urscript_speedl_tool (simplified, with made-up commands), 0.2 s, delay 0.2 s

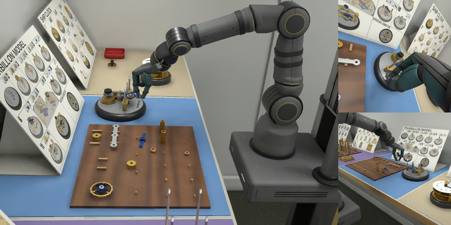R -56 521 1076, -5 100 -8, -81 1 58, 1, tips 14 28 104, 14 47 106, 5 37 57. Base. Camera 1477, 3 47 88, 100 -6 0

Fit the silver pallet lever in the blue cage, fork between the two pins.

speedl(in_tool([-0.041, 0.068, 0.050, 0.02, 0.01, 0.15]), a=5)
rq_move(255)
set_thumb([0.000, 0.000, 0.000])
set_index([0.000, 0.000, 0.000])
set_middle([0.000, 0.000, 0.000])
set_base([0.000, 0.000, 0.00])
